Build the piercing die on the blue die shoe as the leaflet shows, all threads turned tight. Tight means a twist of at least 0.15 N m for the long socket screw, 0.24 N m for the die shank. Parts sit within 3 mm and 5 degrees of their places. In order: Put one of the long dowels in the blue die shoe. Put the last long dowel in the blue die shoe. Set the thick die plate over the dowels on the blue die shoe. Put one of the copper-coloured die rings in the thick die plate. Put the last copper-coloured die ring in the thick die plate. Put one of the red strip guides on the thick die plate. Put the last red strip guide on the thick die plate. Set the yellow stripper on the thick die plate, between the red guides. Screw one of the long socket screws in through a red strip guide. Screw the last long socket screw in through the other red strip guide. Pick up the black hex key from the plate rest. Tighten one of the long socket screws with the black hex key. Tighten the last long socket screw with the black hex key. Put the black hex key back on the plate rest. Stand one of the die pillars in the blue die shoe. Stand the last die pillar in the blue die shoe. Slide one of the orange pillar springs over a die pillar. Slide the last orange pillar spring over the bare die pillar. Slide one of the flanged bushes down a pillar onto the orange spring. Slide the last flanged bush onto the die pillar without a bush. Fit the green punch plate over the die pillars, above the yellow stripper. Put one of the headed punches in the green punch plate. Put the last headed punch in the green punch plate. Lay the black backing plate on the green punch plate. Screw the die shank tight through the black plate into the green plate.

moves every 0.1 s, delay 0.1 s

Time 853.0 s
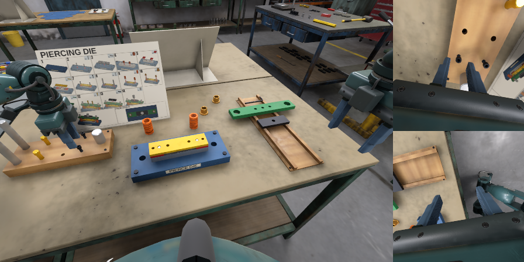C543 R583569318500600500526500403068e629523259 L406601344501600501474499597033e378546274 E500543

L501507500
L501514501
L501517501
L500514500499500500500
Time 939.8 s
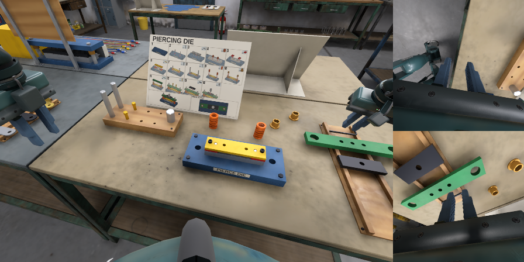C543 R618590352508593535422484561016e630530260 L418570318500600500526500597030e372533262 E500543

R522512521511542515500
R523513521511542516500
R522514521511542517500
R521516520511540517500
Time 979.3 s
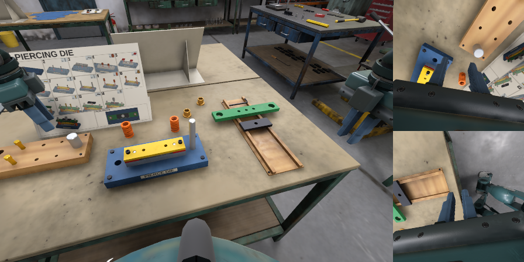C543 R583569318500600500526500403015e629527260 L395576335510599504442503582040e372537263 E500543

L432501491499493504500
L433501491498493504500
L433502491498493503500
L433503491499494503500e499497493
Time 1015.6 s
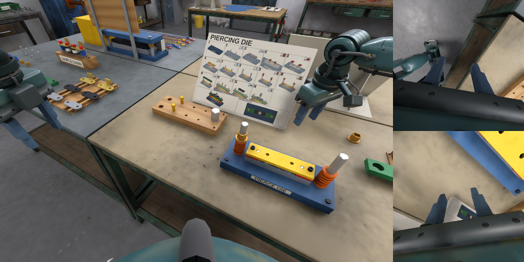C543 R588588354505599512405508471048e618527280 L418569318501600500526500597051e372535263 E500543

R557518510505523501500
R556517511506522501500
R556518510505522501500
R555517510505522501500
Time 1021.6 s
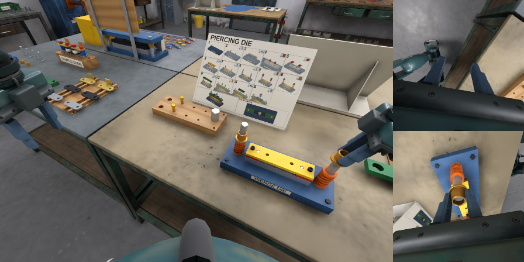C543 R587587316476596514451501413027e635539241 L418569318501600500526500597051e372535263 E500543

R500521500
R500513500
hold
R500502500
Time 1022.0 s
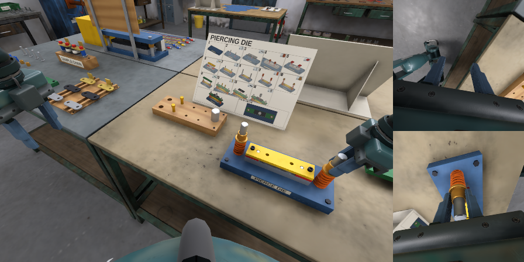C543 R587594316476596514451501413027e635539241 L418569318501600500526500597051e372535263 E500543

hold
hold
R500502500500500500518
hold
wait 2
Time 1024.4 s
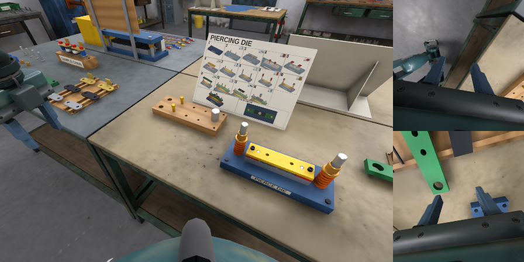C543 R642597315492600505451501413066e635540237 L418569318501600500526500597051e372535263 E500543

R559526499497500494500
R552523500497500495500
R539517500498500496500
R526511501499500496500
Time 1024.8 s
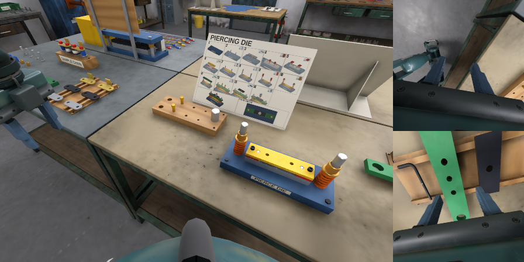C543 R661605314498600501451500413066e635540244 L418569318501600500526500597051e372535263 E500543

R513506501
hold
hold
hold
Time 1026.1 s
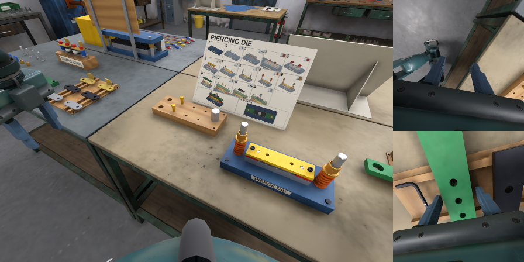C543 R664616315499600501451501413066e634542248 L418569318501600500526500597051e372535263 E500543

hold
hold
R500500500500500500460
R500500500500500500460
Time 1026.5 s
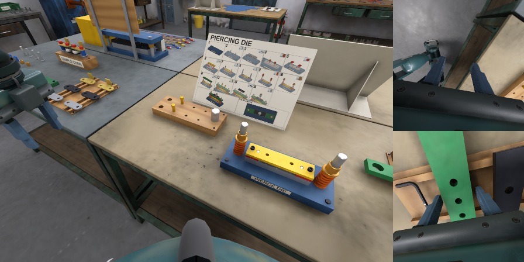C543 R664616315499600502452501412062e634542247 L418569318501600500526500597051e372535263 E500543

R500500500500500500460
R500500500500500500460
R500500500500500500490
R500500500500500500490
R500500500500500500490
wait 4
R499490500
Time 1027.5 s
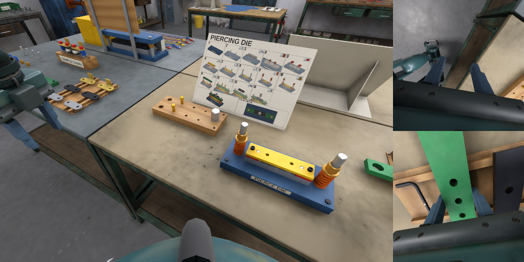C543 R664616315499600502452501412050e634542247 L418569318501600500526500597051e372535263 E500543

R495479501
R481464505
R463456507
R449452509501500500500
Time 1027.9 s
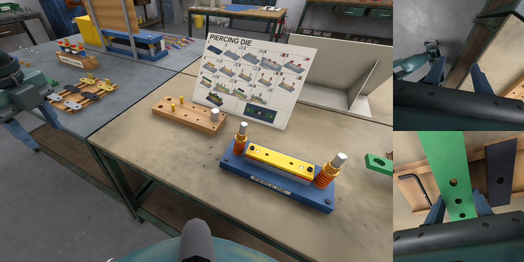C543 R656606315500600501451501413050e634541243 L418569318501600500526500597051e371535262 E500543

R443456510
R440461511
R438465510
R438464510
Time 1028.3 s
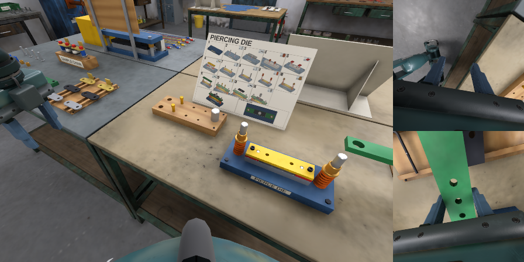C543 R632592319500600501451501413050e634539243 L418569318501600500526500597051e371535262 E500543

R437464510
R438467510e494491523
R437470510e493488528
R434474510
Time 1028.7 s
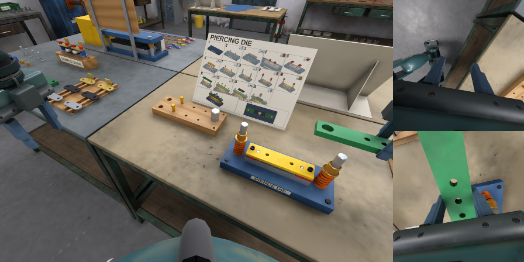C543 R607581323500600501451501413050e633536252 L418569318501600500526500597051e371535262 E500543

R434479510
R433485511
R433491510
R437496509e479490538
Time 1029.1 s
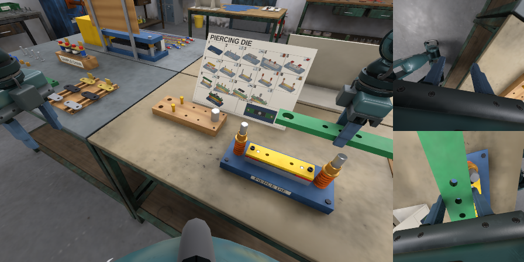C543 R579577327500600501451501413050e626533268 L418569318501600500526500597051e371535262 E500543

R444500507
R460502505
R475503504
R489500502
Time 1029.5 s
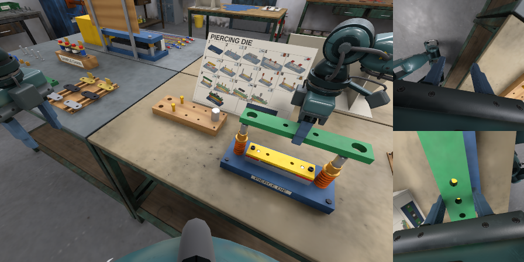C543 R561579329499600501452500413050e619531280 L418569318501600500526500597051e372535262 E500543

hold
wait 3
R499494500
R499493499
hold
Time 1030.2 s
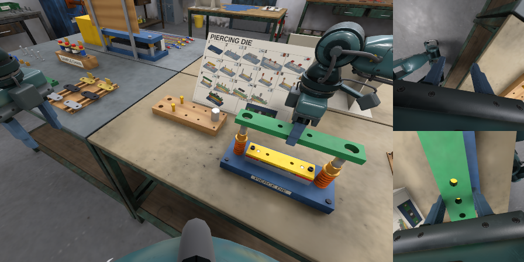C543 R561579329499600501452500413050e618531280 L418569318501600500526500597051e372535262 E500543

hold
hold
R499499500
R499504500
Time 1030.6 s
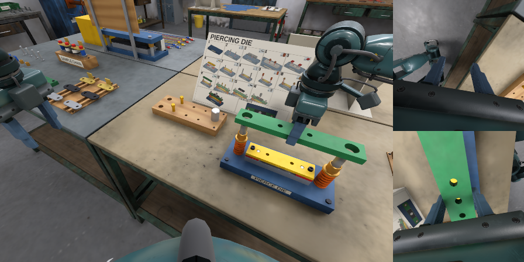C543 R561580329499600501452501413050e618531280 L418569318501600500526500597051e372535262 E500543

R499506500
R499505499
R499509499
R499514499
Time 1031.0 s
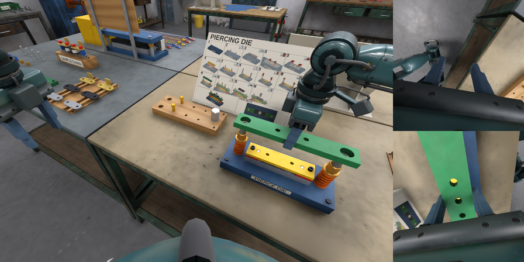C543 R560585330499600501452501413050e618533281 L418569318501600500526500597051e372535262 E500543

R500514499
R500510499
R499509499
R499510499
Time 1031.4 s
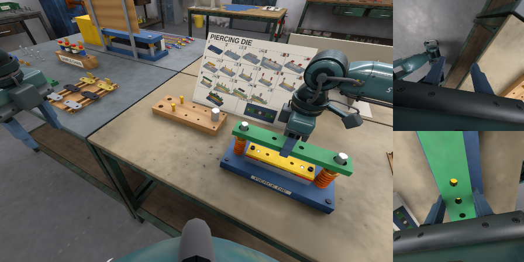C543 R560592330499600501451501413050e619536281 L418569318501600500526500597051e372535262 E500543

R499509499
R499505499
R499500499
hold
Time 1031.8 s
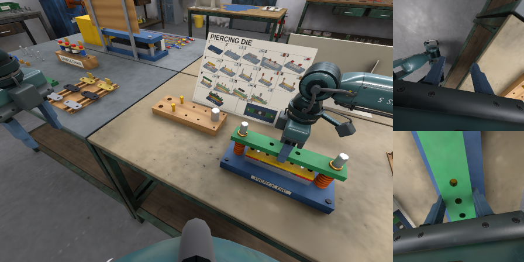C543 R560596330499600501451501413050e618538281 L418569318501600500526500597051e372535263 E500543

hold
R499502499500500500518
hold
hold
hold
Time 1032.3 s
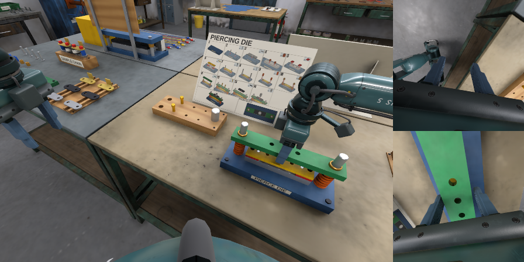C543 R560596330499600502451501413068e619538281 L418569318501600500526500597051e372535263 E500543

hold
hold
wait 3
R501501500
hold
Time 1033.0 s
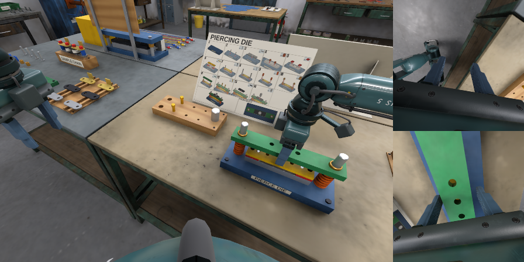C543 R560597330499600501451501413068e619538281 L418569318501600500526500597051e372535263 E500543

hold
hold
R500491500
R500480500500499500500e499488500
R502470499500497500500e501487498
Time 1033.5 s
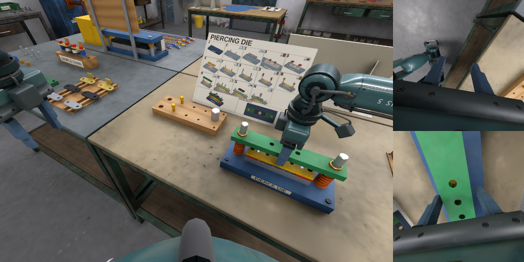C543 R560595329499600501451501413068e619536281 L418569318501600500526500597051e372535263 E500543

R506467497500493500500e504489494
R516467492500485500500e509489486
R525470487499476500500
R531472484499470500500
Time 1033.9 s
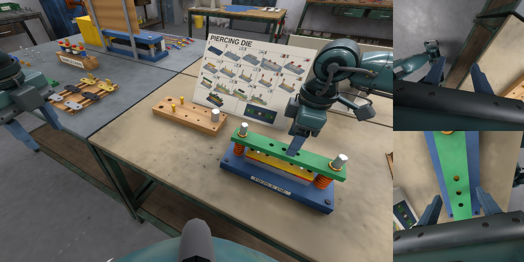C543 R565582327499600501466501406068e622532275 L418569318501600500526500597051e372536263 E500543

R533476483499468500500
R532480484499469499500
R527484486499473499500
R520488490500480500500
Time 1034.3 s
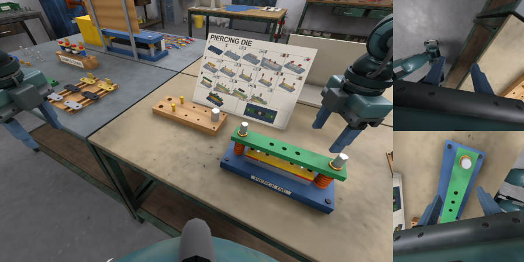C543 R578572320500600500510501400068e628532264 L418569318501600500526500597051e372535263 E500543

R513492494500487500500
R506496497500493500500
R502499499
hold
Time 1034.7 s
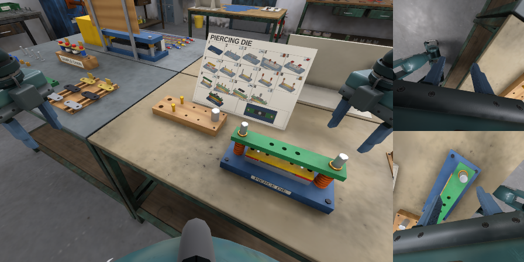C543 R583569318499600501527501404068e630532261 L418569318501600500526500597051e372535263 E500543

hold
B500500496
B500500486
B500500471
B500500456
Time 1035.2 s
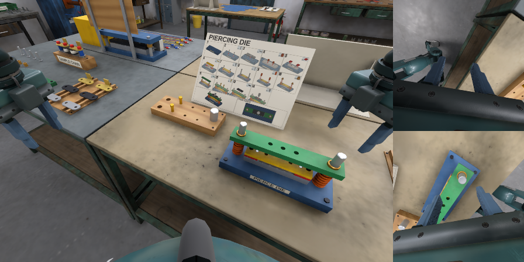C543 R583569318499600501526501404068e630532259 L418569318501600500526500597051e372535264 E500543

B500500444
B500500434
B500500428
B500500425
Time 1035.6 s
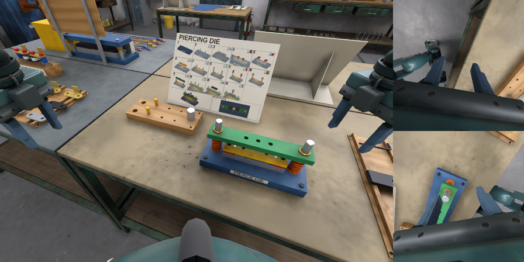C543 R583569318499600501526501404068e631532258 L418569318501600500526500597051e373535266 E500543

B500500426
B500500430
B500500438
B500500449
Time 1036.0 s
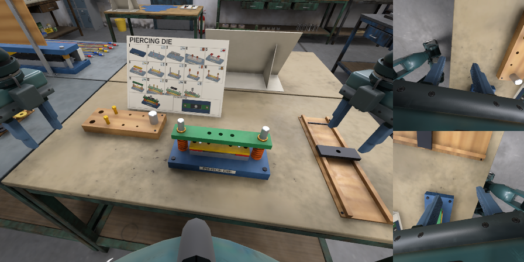C543 R583569318499600501526501404068e631532258 L418569318501600500526500597051e373535265 E500543

B500500462
B500500477
hold
hold
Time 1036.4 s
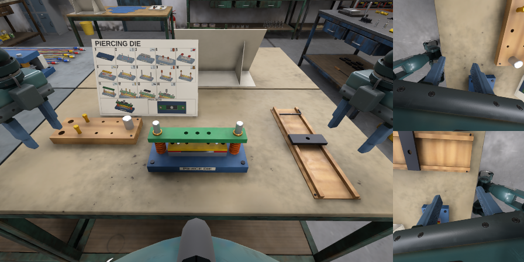C543 R583569318499600501526501404068e630532261 L418569318501600500526500597051e372535263 E500543

hold
hold
hold
L496505508500496500485
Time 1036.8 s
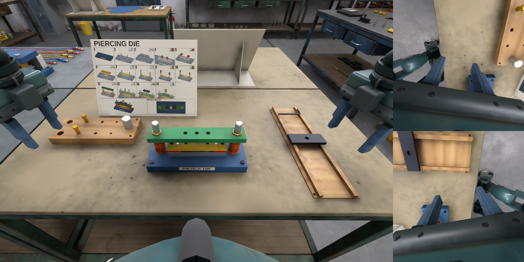C543 R583569318499600501526501404068e630532261 L418569318501600500526500597050e372535263 E500543

L491511518500491500500
L485519530500486500500
L479525540500481500500
L476529546500478500500
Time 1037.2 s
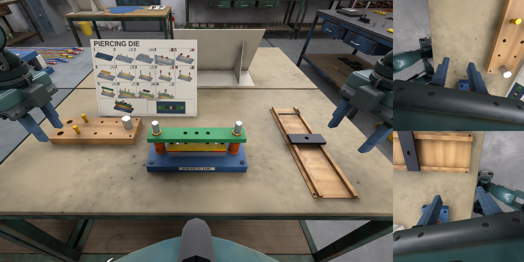C543 R583569318499600501526501404068e630532261 L412576329501600500507500600036e374537267 E500543

L474531549501476501500
L474531549501476501500
L475531549501476501500
L476529548501477500500
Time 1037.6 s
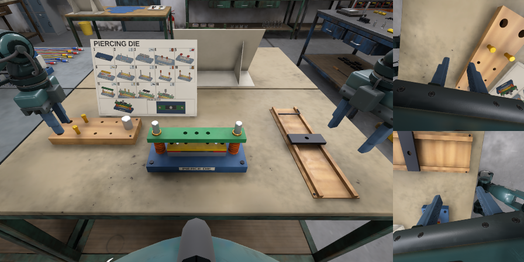C543 R583569318499600501526501404068e630532261 L401589350501600500473501596036e380541278 E500543

L478526543501479500500
L483519532501484501500
L489513521502490501500
L495506511502495501500
